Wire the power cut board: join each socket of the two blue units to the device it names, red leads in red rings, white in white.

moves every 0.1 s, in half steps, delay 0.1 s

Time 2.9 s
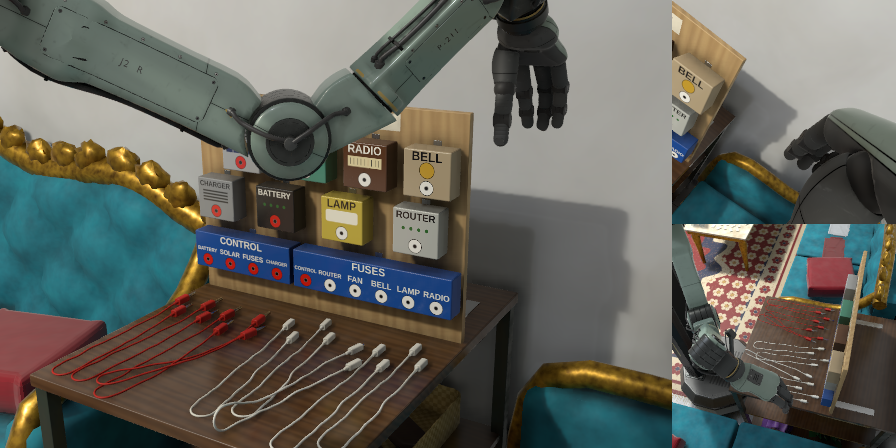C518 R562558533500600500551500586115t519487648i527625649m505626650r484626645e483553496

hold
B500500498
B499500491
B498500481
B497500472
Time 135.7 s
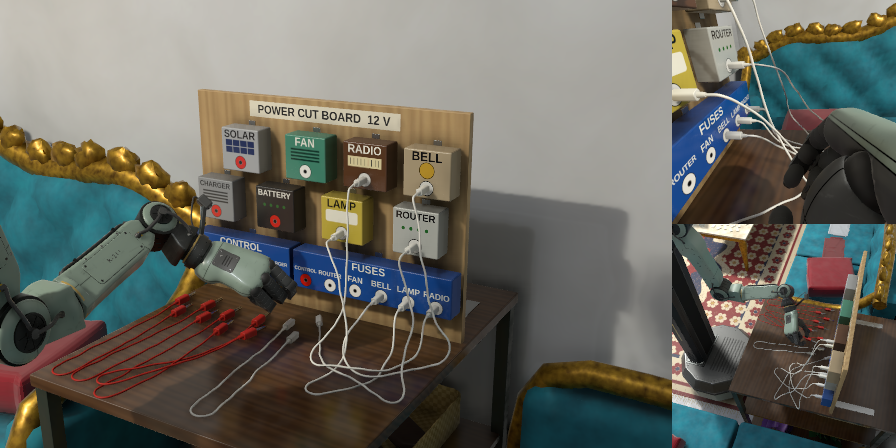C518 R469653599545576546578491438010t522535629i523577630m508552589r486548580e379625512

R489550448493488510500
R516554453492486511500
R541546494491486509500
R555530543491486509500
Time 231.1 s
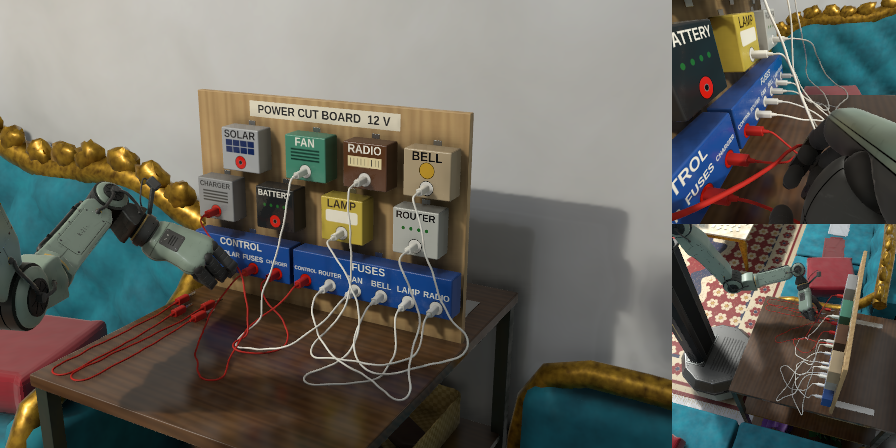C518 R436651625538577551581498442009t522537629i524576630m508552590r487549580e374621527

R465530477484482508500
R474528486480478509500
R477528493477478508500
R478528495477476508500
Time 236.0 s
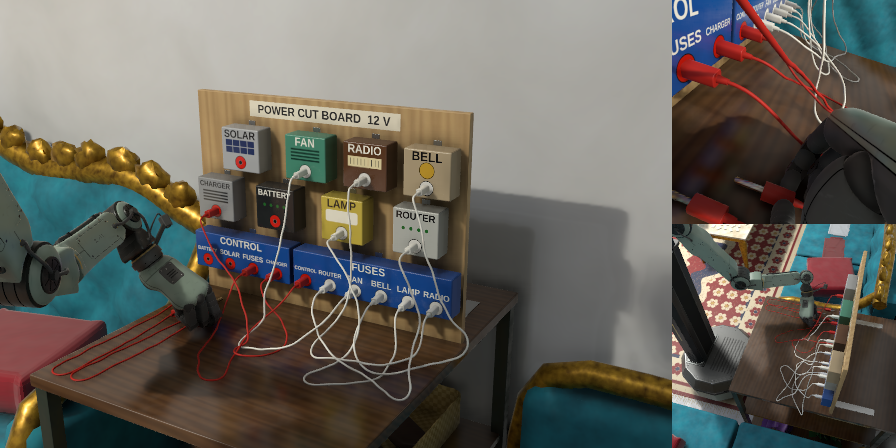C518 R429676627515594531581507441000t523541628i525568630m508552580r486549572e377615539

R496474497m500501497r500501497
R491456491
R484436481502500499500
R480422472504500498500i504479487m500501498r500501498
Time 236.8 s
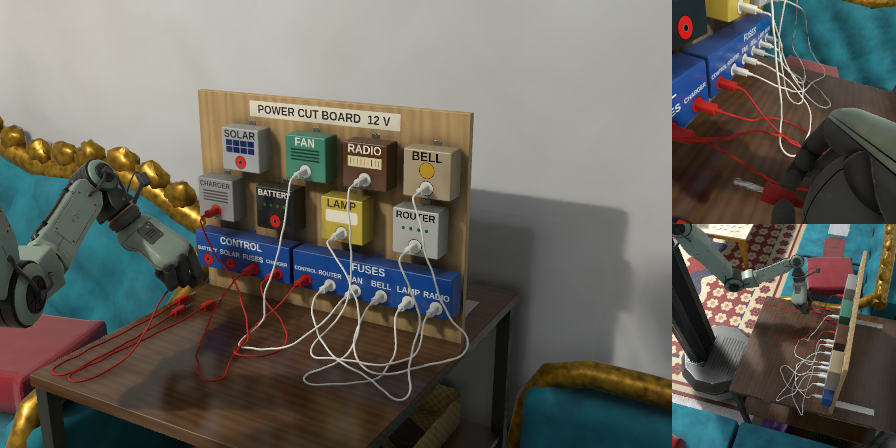C518 R423646618518591537581508442001t522541628i524568631m508554576r486551567e374619530

R510400498508500494500
R515402504506500493500
R519402513499500489500
R523404525494500483500
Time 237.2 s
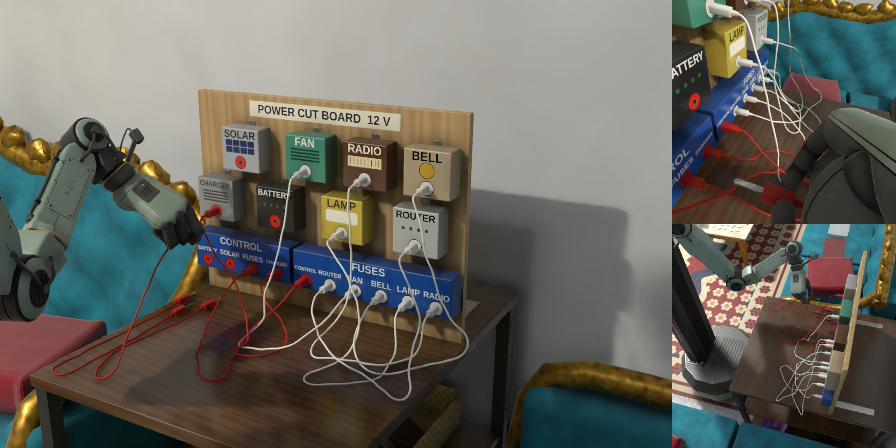C518 R426624619523589540582505443001t522541628i524568631m508554575r486551567e375616536

R524408537491500480500
R526412541488500479500
R528410540488500479500
R529422529486500480500
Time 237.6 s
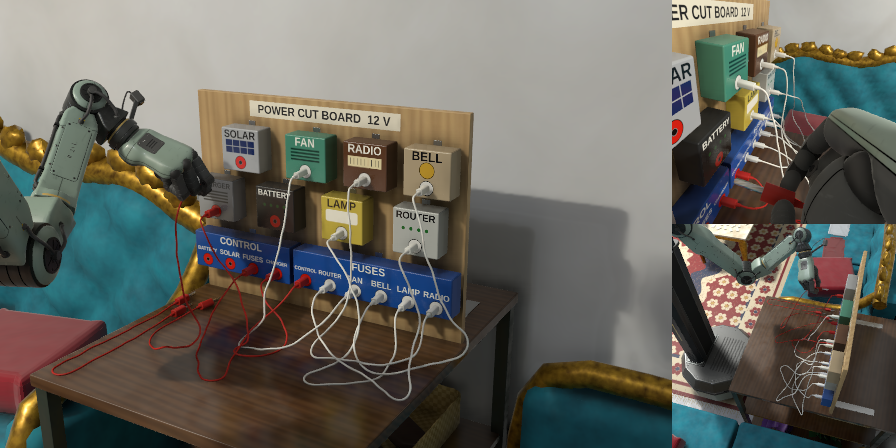C518 R432604627536587533581488443001t522541628i524568631m508554575r486551567e376607551

R530446508484500485500
R527480501483498492500
R521518512481498502500
R516530519484500508500
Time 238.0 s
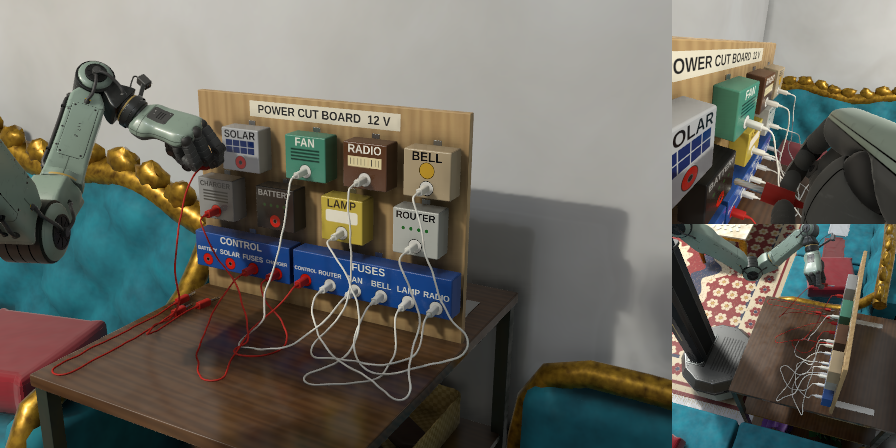C518 R438598629541589521581476447001t522541628i524568631m508554575r486551567e378602557

hold
R499504503
hold
hold
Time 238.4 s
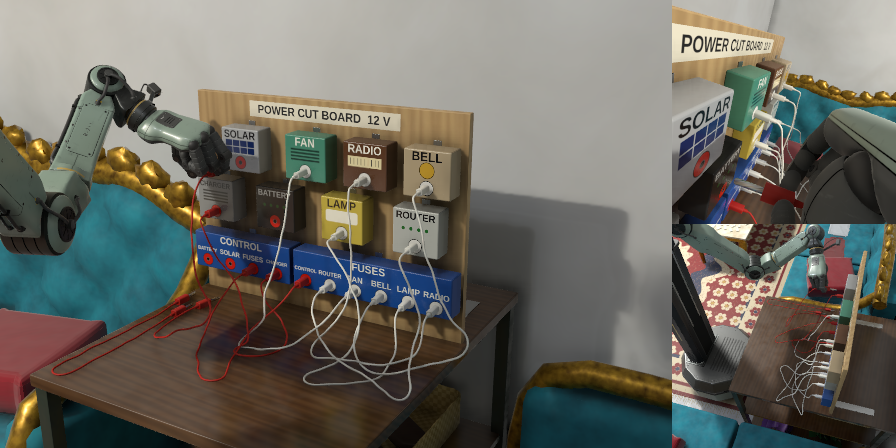C518 R439601630539590518581476447001t522541628i524568631m508554575r486551567e379601559

hold
hold
hold
hold
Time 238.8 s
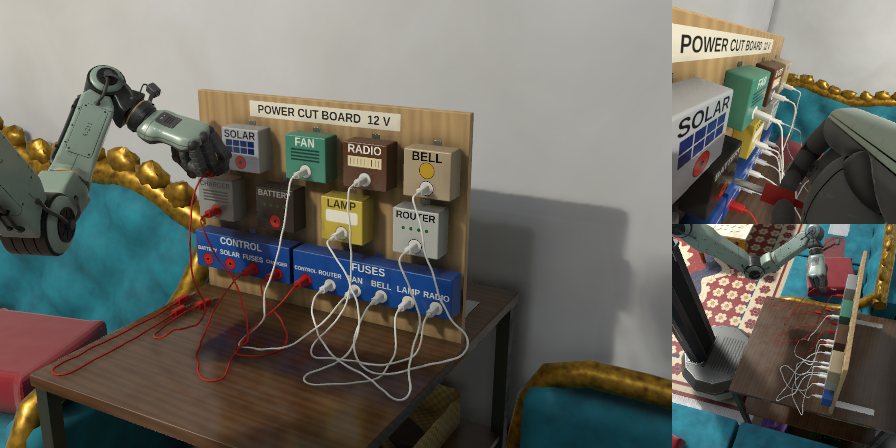C518 R439601630539590518581476447001t522541628i524568631m508554575r486551567e379601559

hold
hold
hold
hold
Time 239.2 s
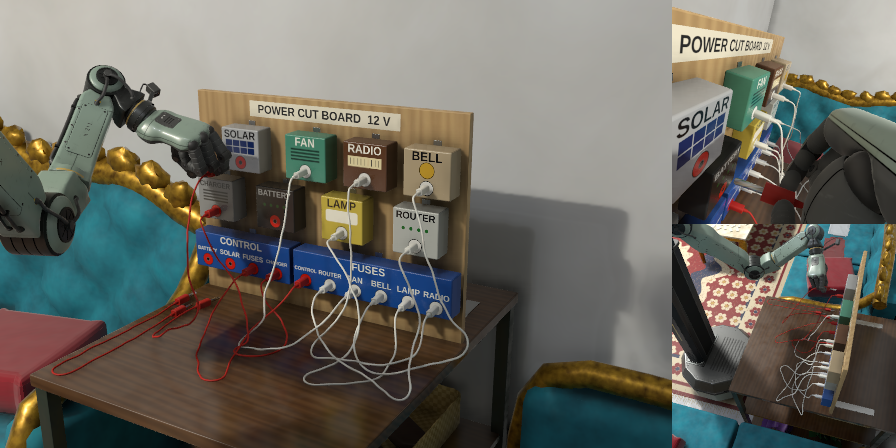C518 R439601630539590518581476447001t522541628i524568631m508554575r486551567e379601558

hold
hold
hold
R510498513500502500500
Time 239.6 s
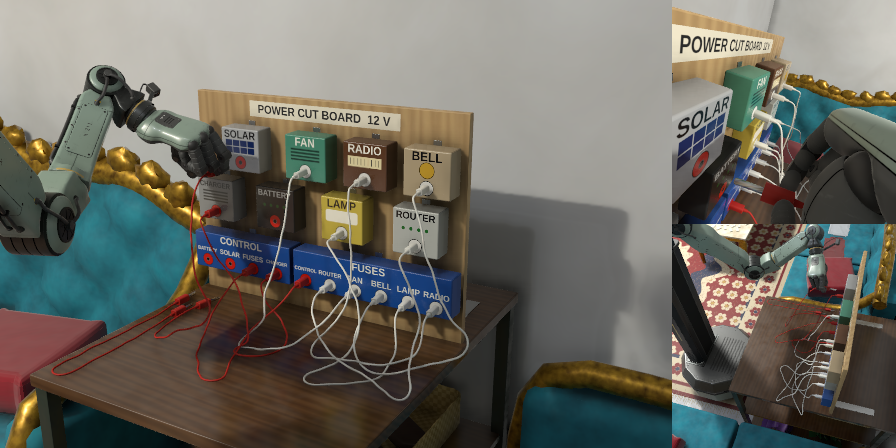C518 R439601630539590518581476447001t522541628i524568631m508554575r486551567e379601558

R519498526500504500500
R519500531500504500500
R517500527502504499500
R512498516
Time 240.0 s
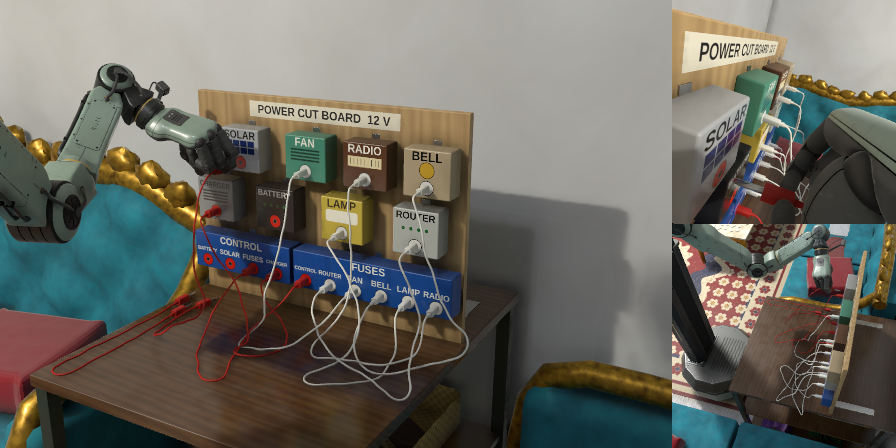C518 R443601636540590517580476445001t522541628i524568631m508554575r486551567e381596563

R506498508
R503500507
R504500509
R506500508
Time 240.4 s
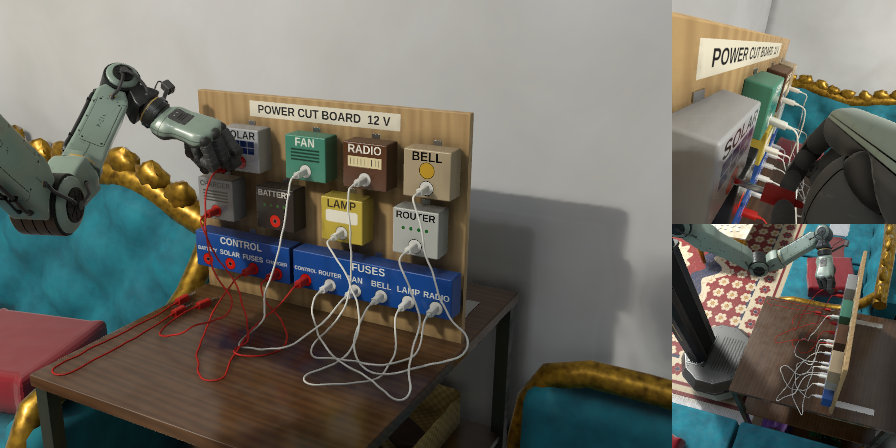C518 R444601638540590517579476444001t522541628i524568631m508554575r486551567e381594565

R506500508
hold
hold
R500500500
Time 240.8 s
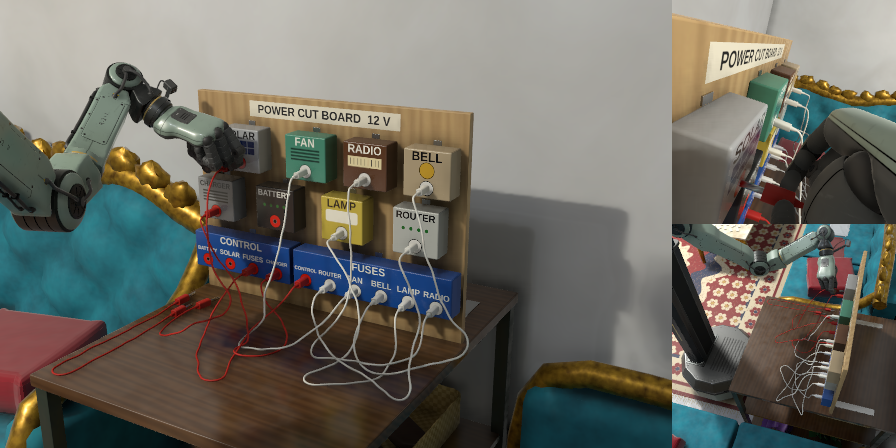C518 R445601639540590517579476444001t522541628i524568631m508554575r486551567e382593566

hold
R500500500502500499500t504523488i505478486
R502500504511502495500t504524487i505477485
R504500509522504490500
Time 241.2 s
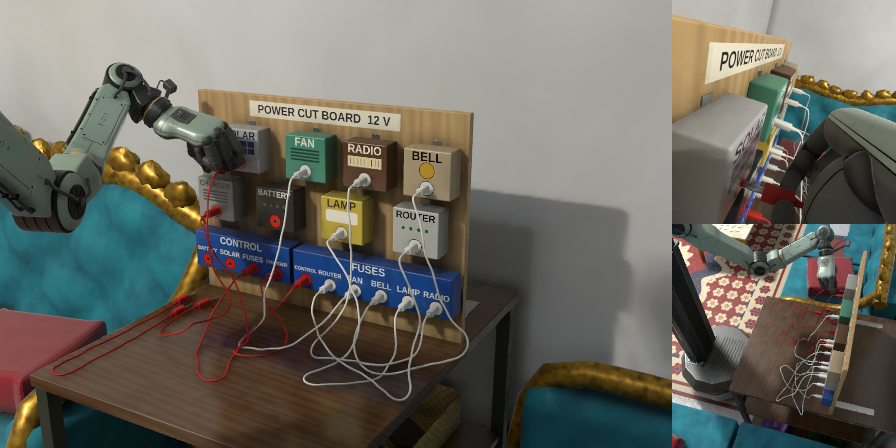C518 R445601640541589520579476443001t522541628i524568631m508554575r486551567e381594565

R505498511526504486500
R504498514526504484500t504524486i505477484
R506498517528504485500
R508500516526504486500
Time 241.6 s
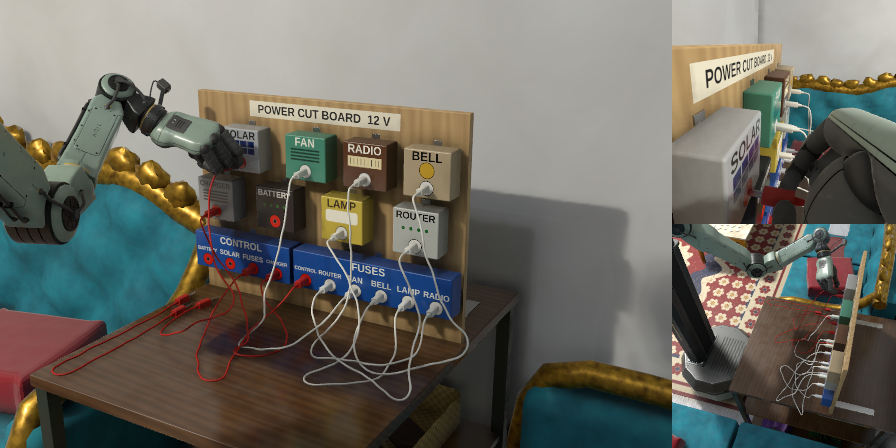C518 R446600643551578536575480436001t521542628i524569631m508554575r486551567e380598561

R511500519515506491500
R514500525505506496500
R517500532502506499500
R518500534500506500500
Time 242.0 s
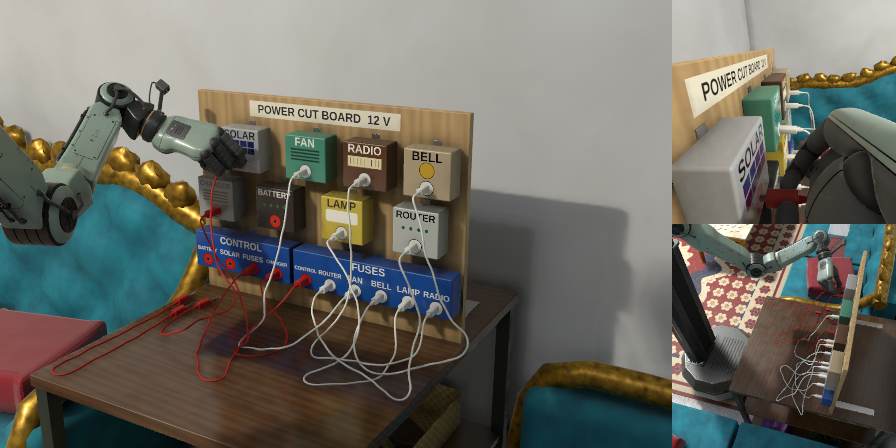C518 R448600646556573538571481432000t518542628i524569632m508554575r486551567e380596563

R514500525500504500500
hold
hold
hold
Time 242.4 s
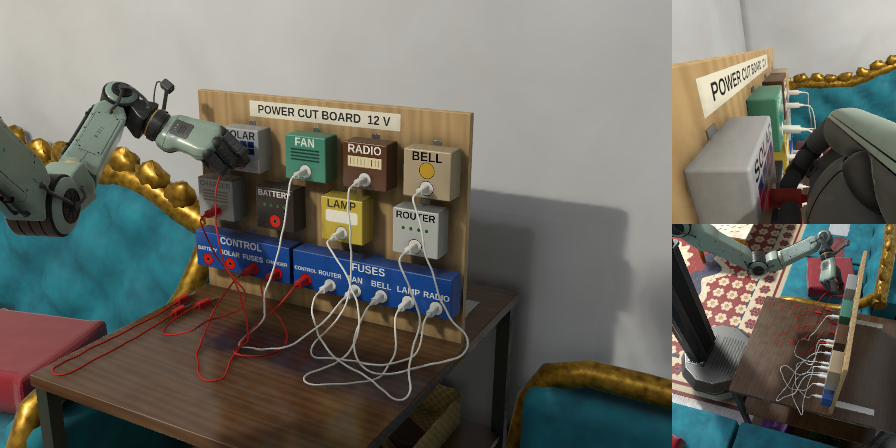C518 R449600647557573538570481431000t517543627i524570632m508554575r486551567e380595564

hold
hold
hold
hold
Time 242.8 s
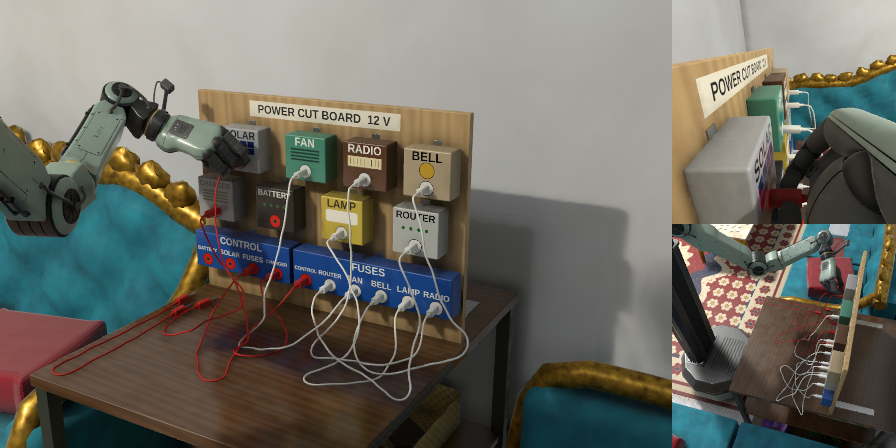C518 R449600647557573538570481431000t517543627i524570632m508554575r486551567e380595564

hold
hold
R504500509t508521489i505477485m500500501r500500501
R501500502t507511495i503487492m500499506r500498505
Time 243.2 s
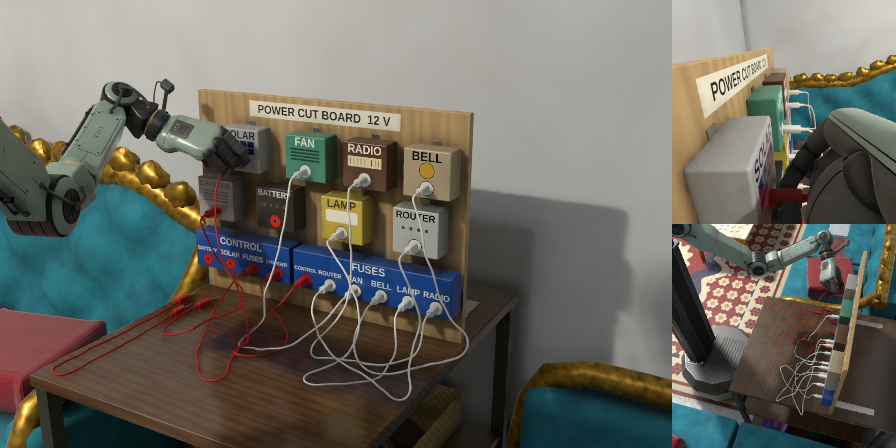C518 R449600647557573538570481431000t517543627i524570632m508554576r486551567e380595564

R500500500t506501500i500499497m500498509r500497508
R500496500t505497501i499504499m500500508r500497509
R491476486t505496501i499505499m500500508r500499507
R480460467t503497501i499503500m500500506r500500505
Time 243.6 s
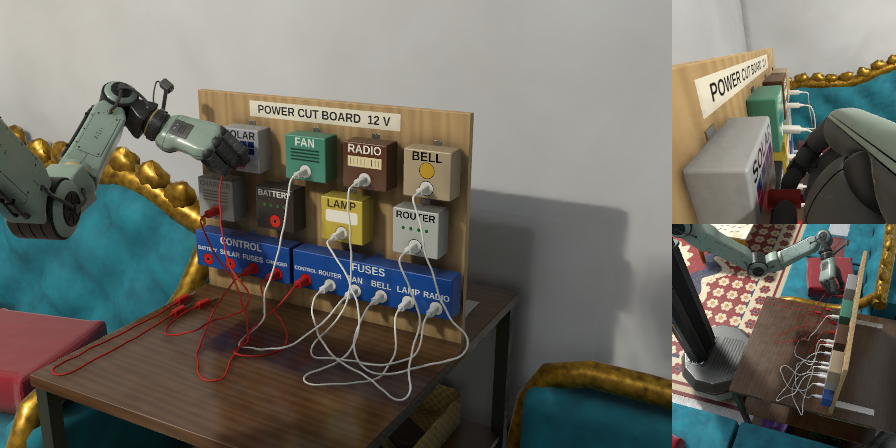C518 R448598646557573538570481431004t522540628i524573630m508553586r487548577e380596563

R458468449m500500503
R439490440t499500500i500499500m500500501
R428524450i500499500
R421552468
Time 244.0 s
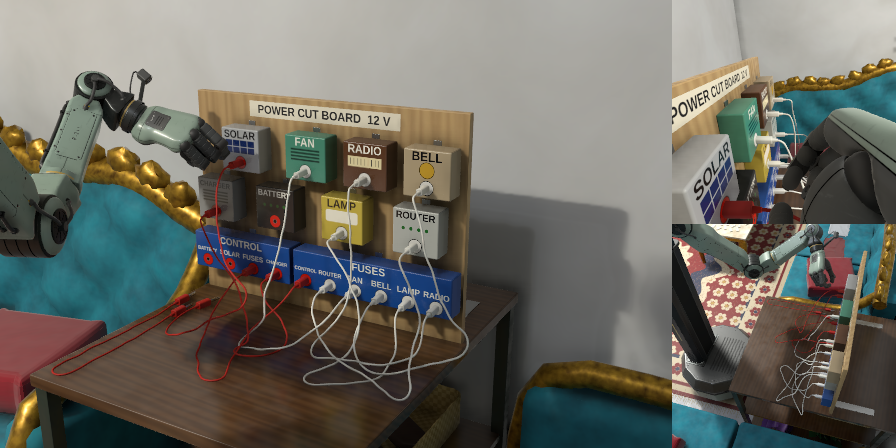C518 R436596634557573538570482431005t522539629i524574631m508552589r487548580e374604556

R420564475498502501500
R424568478
R436576481
R452588487
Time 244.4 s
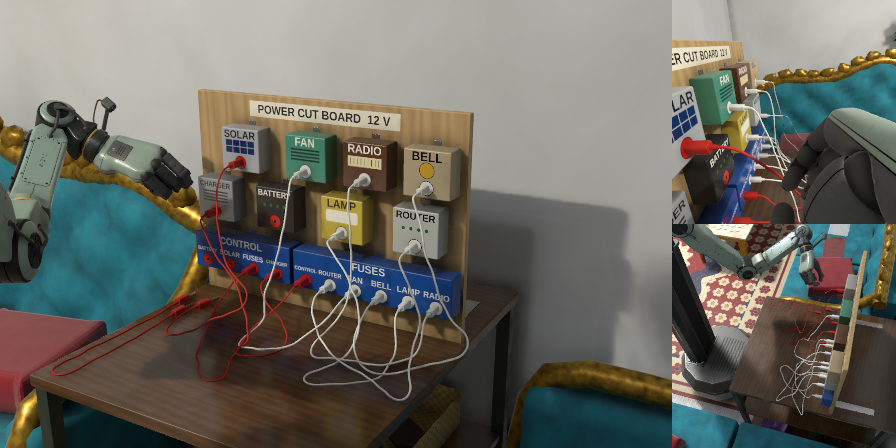C518 R419611629557573537569481430005t522539629i524574631m508552589r487548580e366610547

R471598496
R487602501
R495602503
R495600503
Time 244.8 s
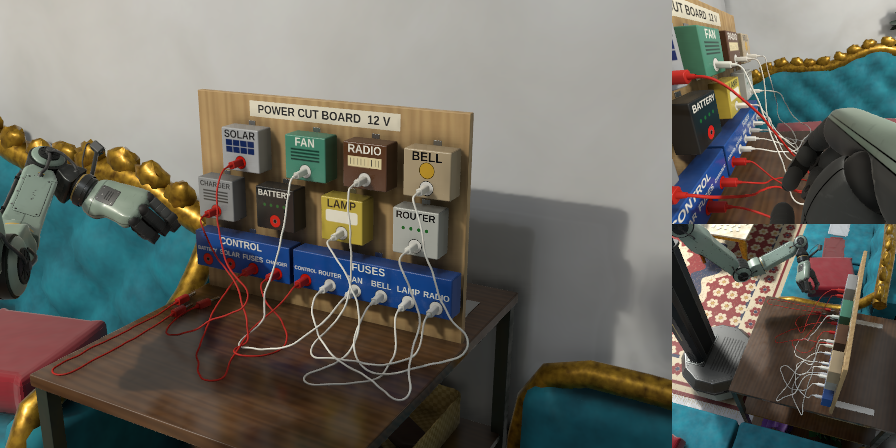C518 R415633629557573537569481430005t522539629i524574631m508552589r487548580e365613542

R499596507500498504500
R504588514498498510500
R510566517495496522500
R516544519493494532500
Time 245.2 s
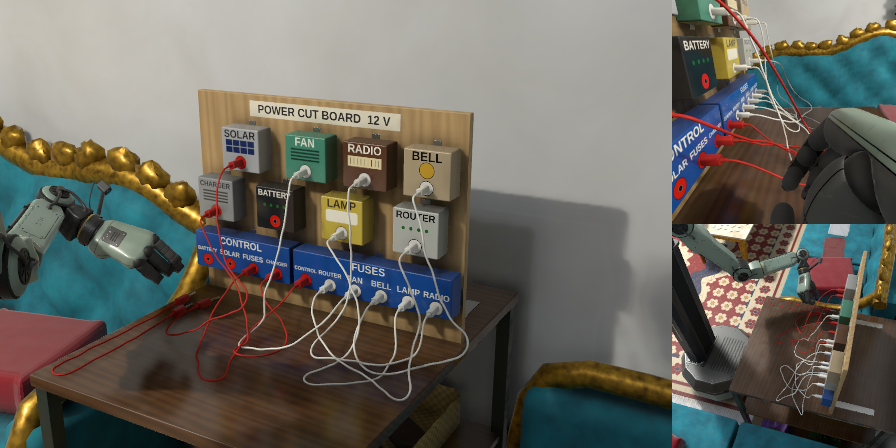C518 R416653632551578536571485431005t522539629i524574631m508552589r487548580e366613543

R519530522493494536500
R522530523491496537500
R524532524491494537500
R523528525492494535500
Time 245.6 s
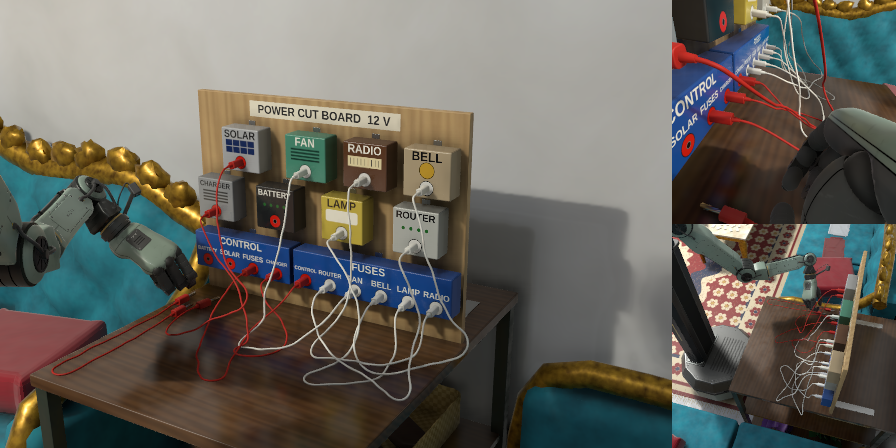C518 R420661637526591532576501435005t522539629i524574631m508552589r487548580e372608550

R513516514495496522500
hold
hold
hold
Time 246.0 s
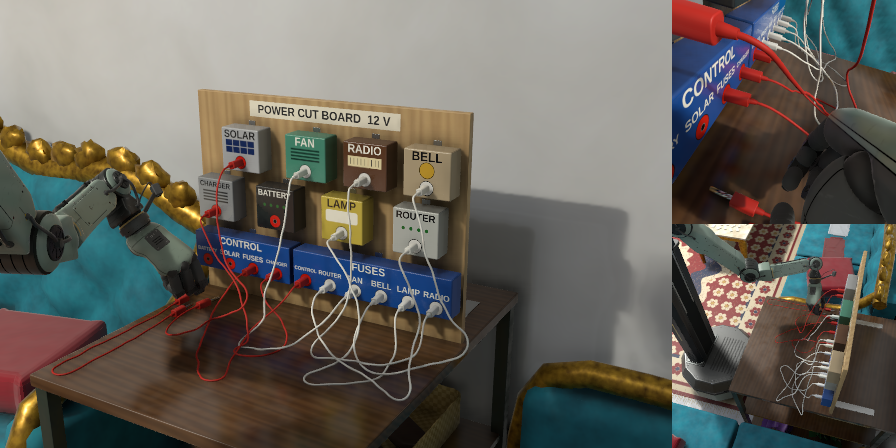C518 R421663638516594531576508436005t522539629i524574631m508552589r487548580e375606552

R512514516500502500500
R526530532
R527536534500502500500
R520534524
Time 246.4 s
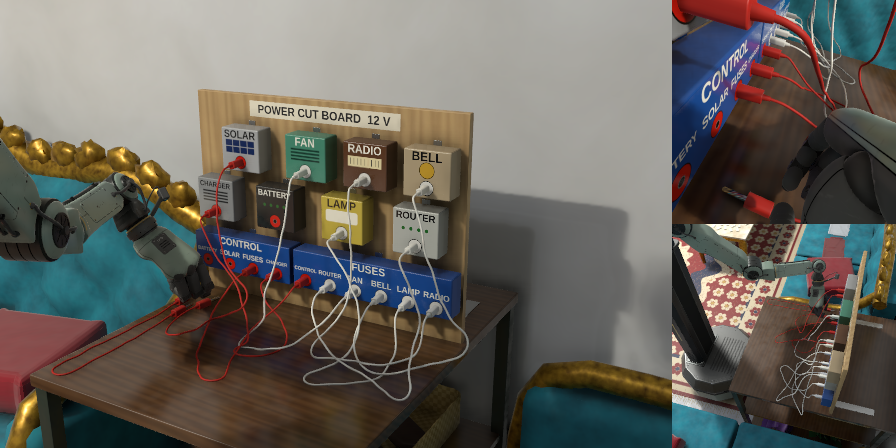C518 R425669644517594530576507435005t522539629i524574631m508552589r487548580e378600559

R510530513
R504526505
R505518497
R511510495
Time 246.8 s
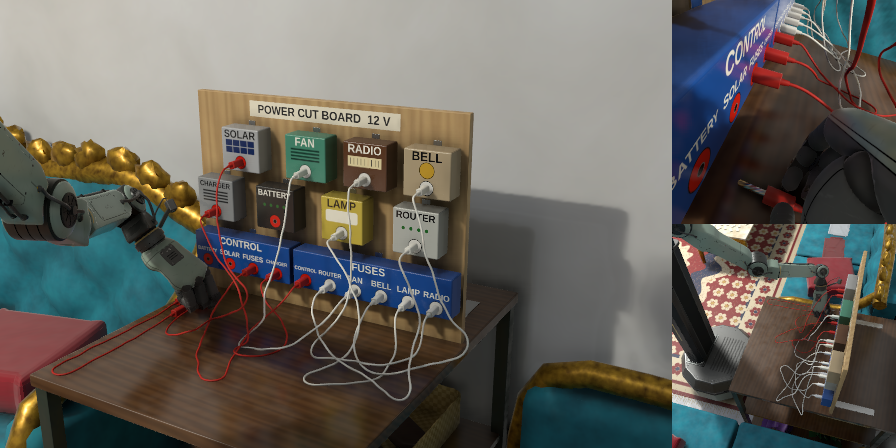C518 R427674645517594530575507435005t522539629i524574631m508552589r487548580e379596563

R514506491
R515502491
R515502491
R514504491
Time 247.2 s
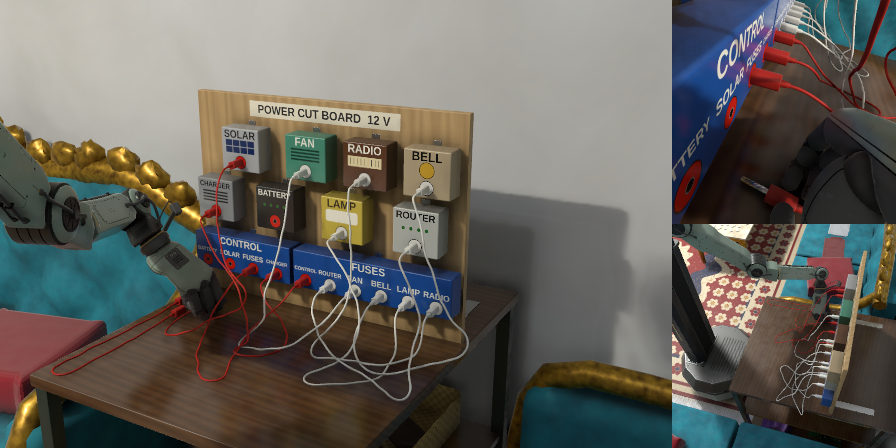C518 R430675643517594530576508435005t522539628i524574631m508552589r487548580e380598561

R508504494
hold
hold
hold
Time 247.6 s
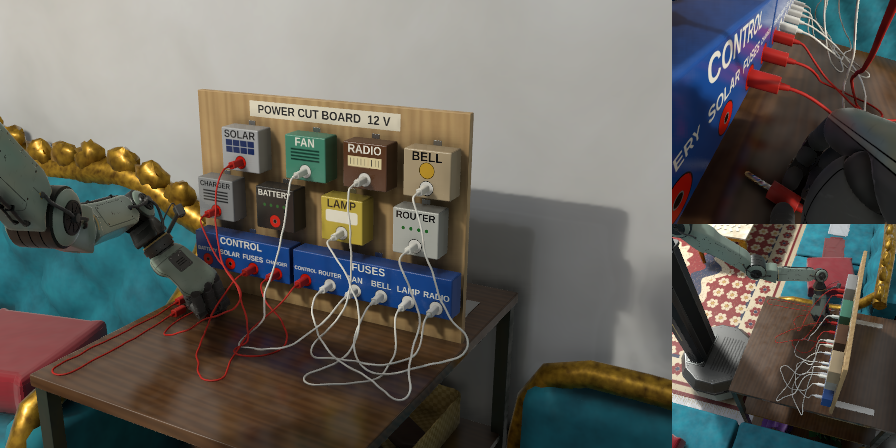C518 R431676643517594530576507435005t522539628i524574631m508552589r487548580e381598561

Rt500501500i500498500
Rt500504500i500495500
hold
Rt500499500i500499500
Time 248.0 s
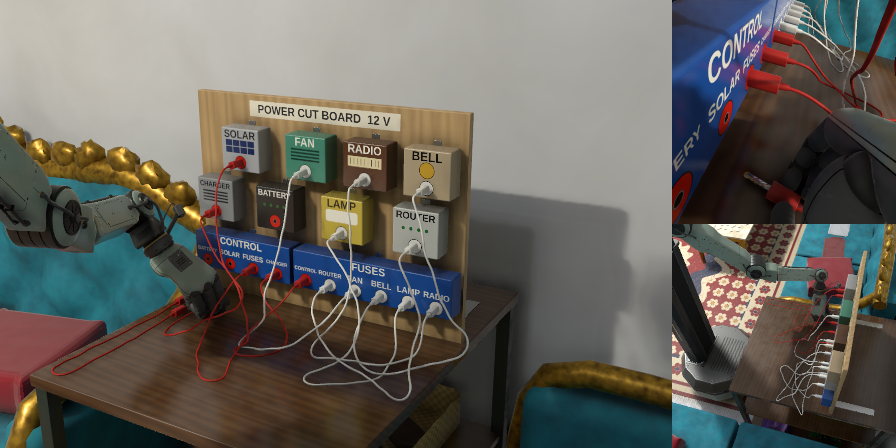C518 R431676643517594530575507435002t522540629i524571631m508552589r487548580e381598561

Rt501507496i501492495m500500498r500500498
Rt502516491i503485490m500500496r500500496
Rt503521488i504482488
Rt503519490m500500496r500500496
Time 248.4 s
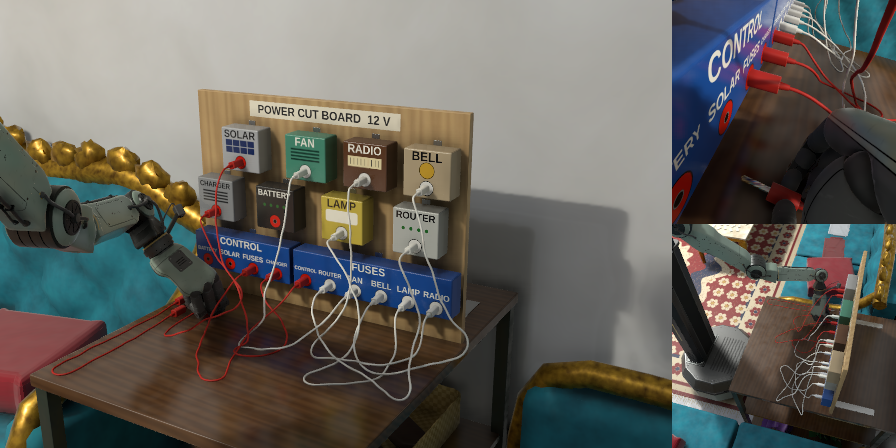C518 R431676643517594530576507435000t522542627i524570630m508552586r487548576e381598561

Rt504519490i504481489m500500496r500500497
Rm500500496r500500497
Rm500500496r500501497
Rm500500496r500501497
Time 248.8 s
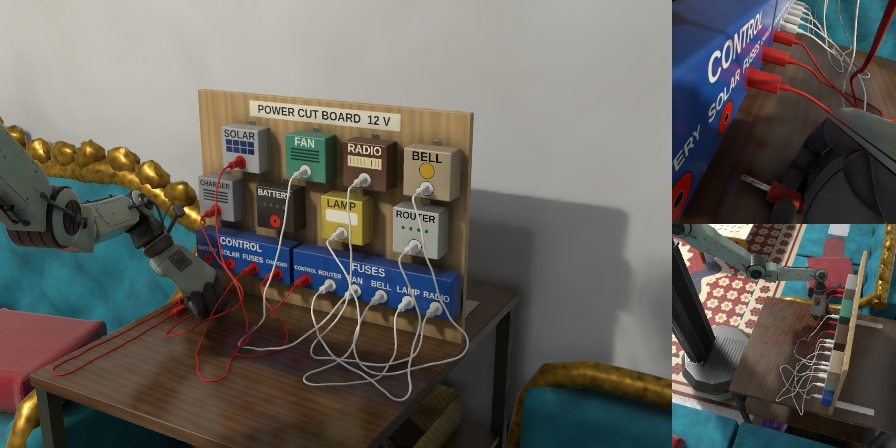C518 R431676643517594530576507435000t522542627i524570630m508552581r487548573e381598561

hold
R500496500m500501497r500501497
R498482496
R495466494499500498500
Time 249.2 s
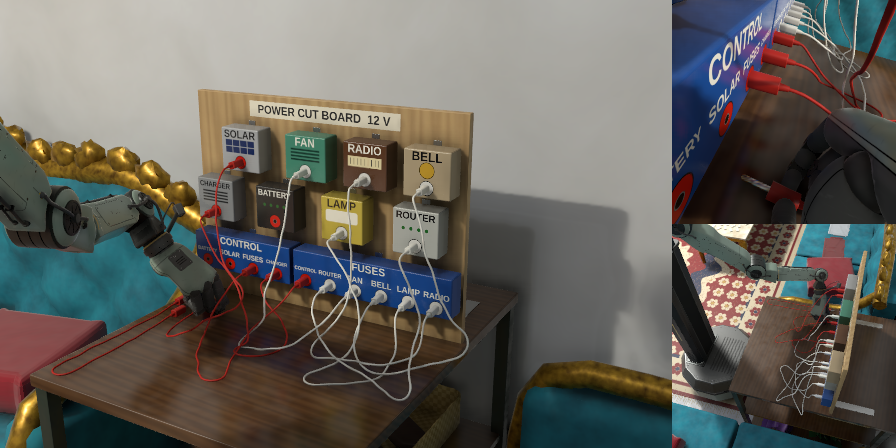C518 R431674642517594530575507435000t522542627i524570630m508553577r486550569e380599560

R490448487499498498500m500501499r500502498
R484438481498494496500
R485442478495484494500
R491450480492474488500
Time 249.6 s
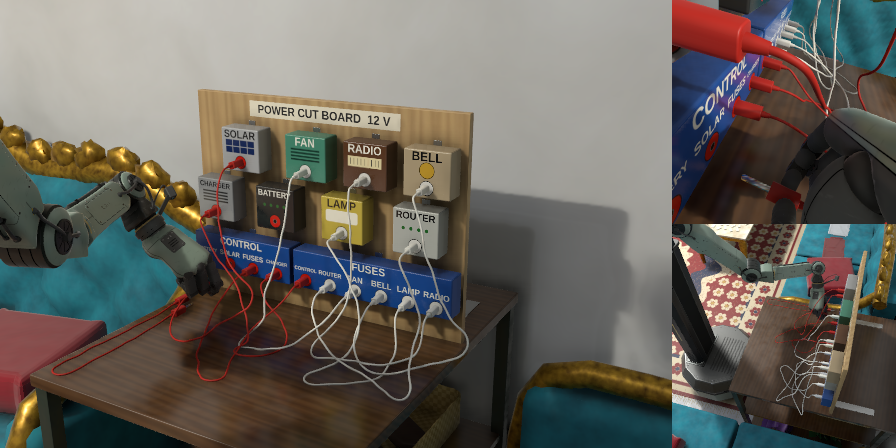C518 R428662639518594530580504440001t522542627i524570630m508554576r486552567e378606552

R505468487492474488500
R516484492494482492500
R516494497496490495500
Rt503520490
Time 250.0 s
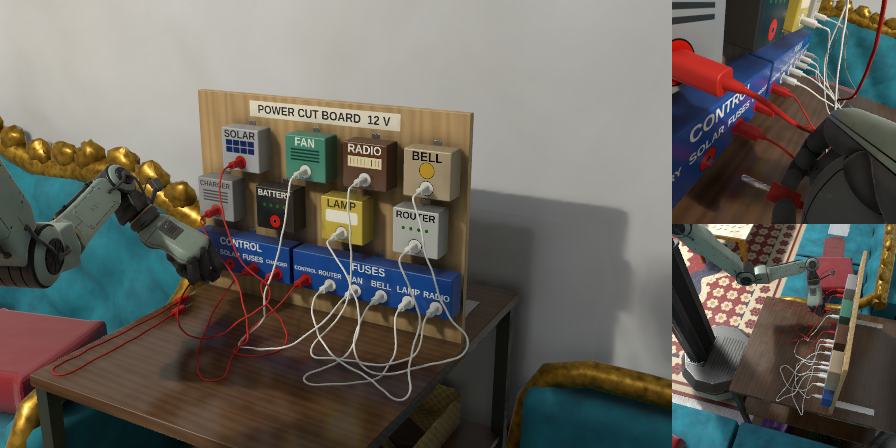C518 R430657636519594528588496452001t522542627i524570630m508554576r486552567e377610547

R500500500
hold
hold
hold
hold
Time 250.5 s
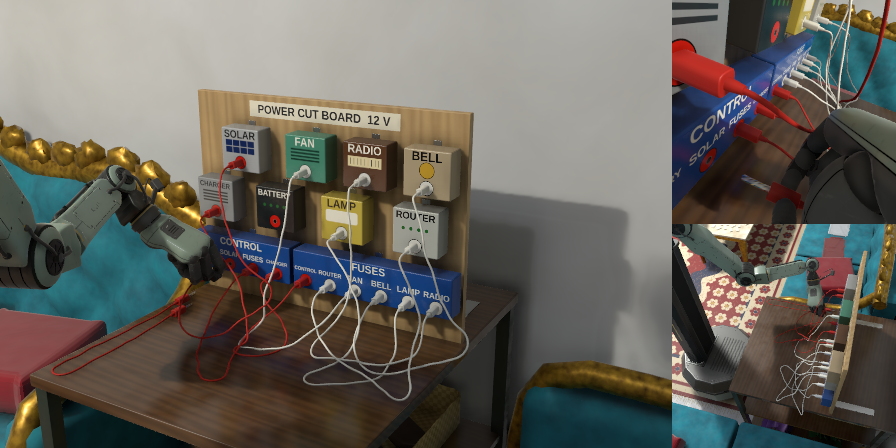C518 R430657636520594528588496452001t522542627i524570630m508554576r486552567e377610547

hold
hold
R509500514
R517500527501502502500
R520500533
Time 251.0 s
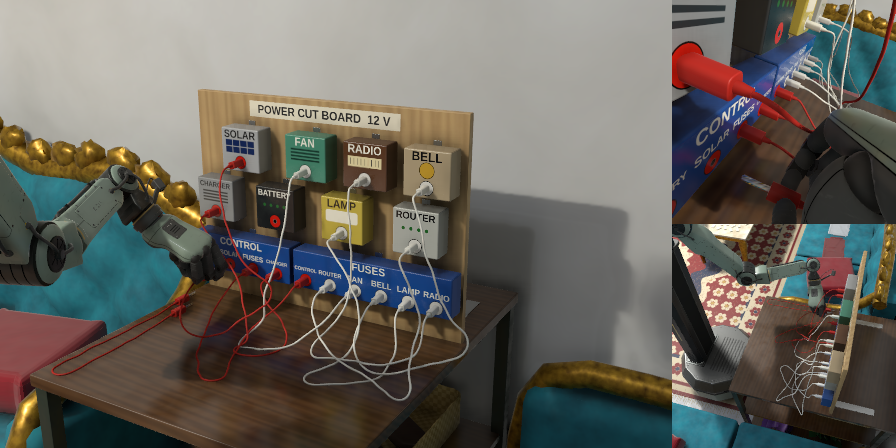C518 R432657639519594528587497451001t522542627i524570630m508554576r486552567e378608550

R518500529
R514500520
R508498512
R505498506
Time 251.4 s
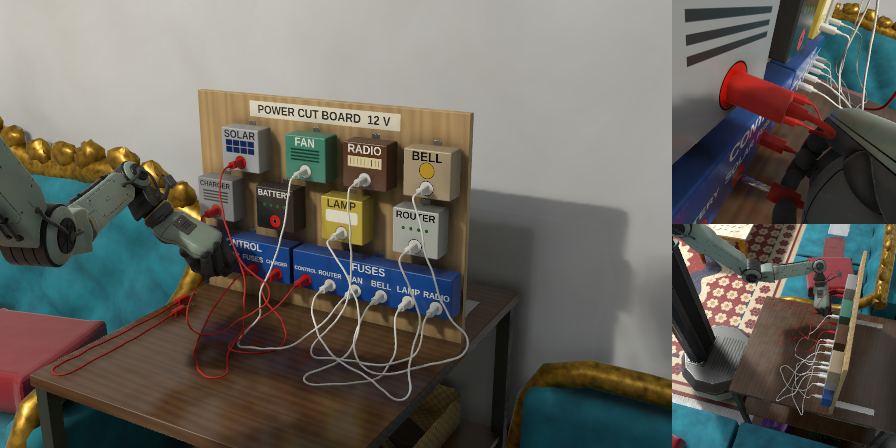C518 R435657644519594528587497451000t522542627i524570630m508554576r486552567e380603555

R503500507
R504500509
R504498509
R503498507
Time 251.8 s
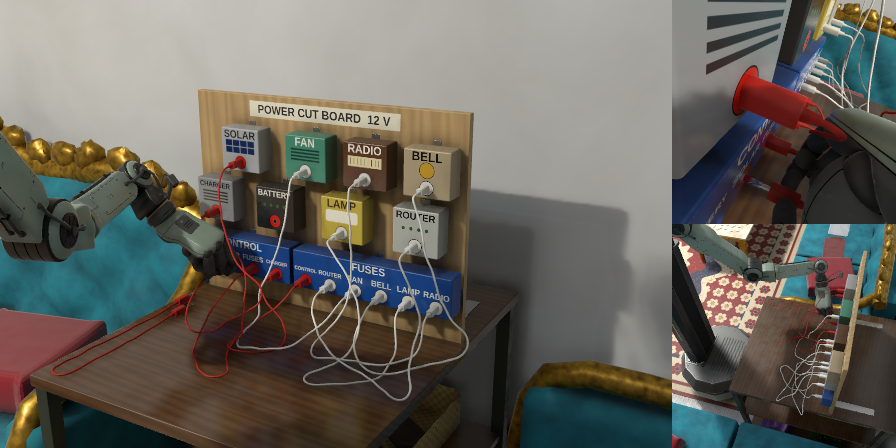C518 R436657646519594528587497451000t522543628i524570630m508554576r486552567e381602557

hold
R500498500500500500500
hold
R498500501502500499500t504522488i505479487
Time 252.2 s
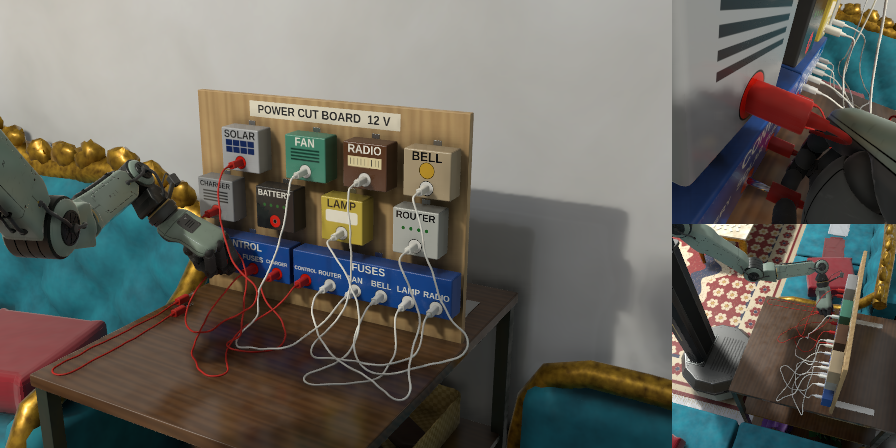C518 R436657646519594528587497451000t522543628i524570630m508554576r486552567e381602557

R501500506511502495500i505478486
R504498509523504487500t504523487
R503498512528504485500i505477486
R504496514528504485500
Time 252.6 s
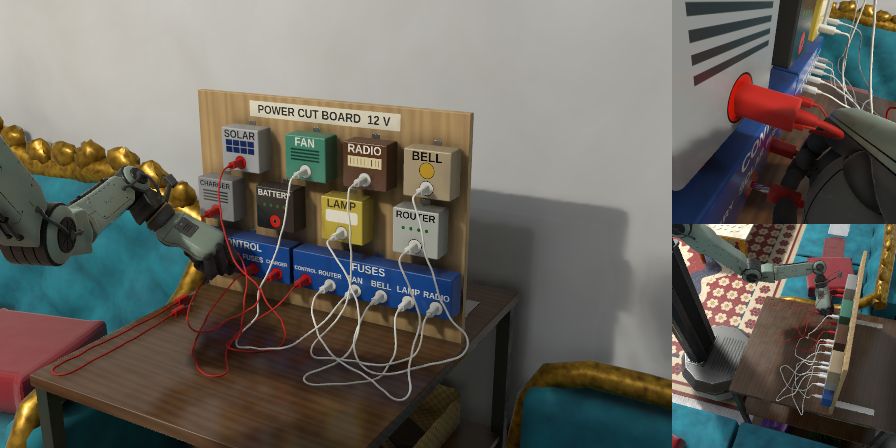C518 R437657648527588539585498448000t521543628i524570631m508554576r486552567e379605553

R507496515527504483500
R508498516526504484500
R507500521517504490500
R513496527507506497500
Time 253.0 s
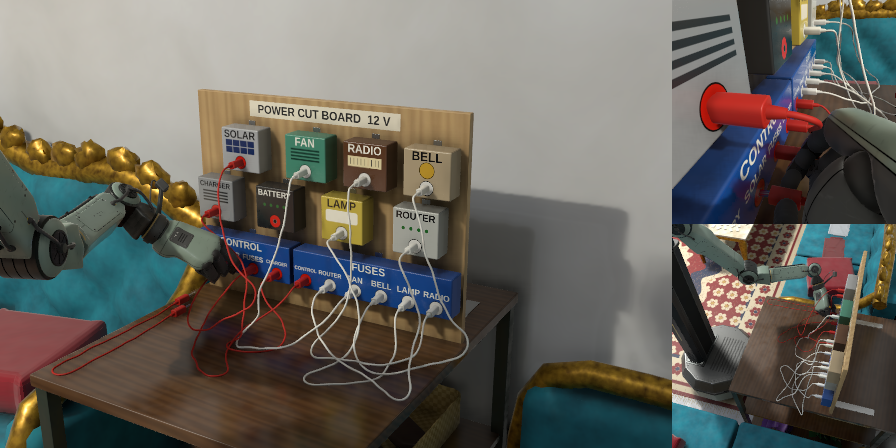C518 R438657650537577552583498444000t520544627i524571631m508554576r486552567e377607551

R516498534502506499500
R515498533500504500500
R510498522500502500500
hold
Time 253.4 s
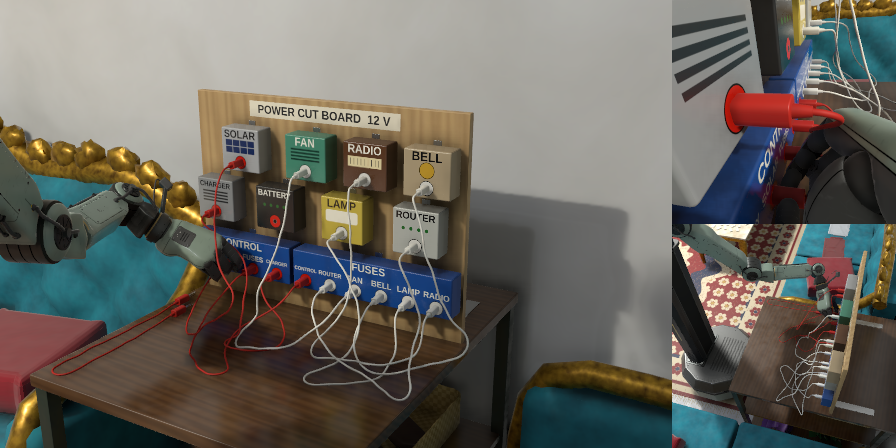C518 R440657653539577551581498441000t519544626i524571631m508554576r486552567e378603556

hold
hold
hold
hold
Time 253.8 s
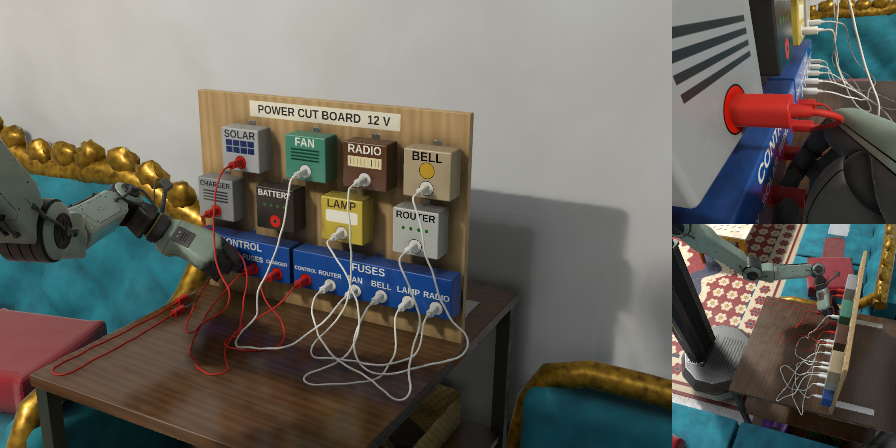C518 R440657653539576551580498441000t519544626i524571631m508554576r486552567e378603556

R505498511500500500500t506522489i505476485
R501500502t505515493i504482489m500499503r500499503
R501500502t503504499i501494496m500499507r500498506
R498496501t503496501i500502499m500497510r500496509
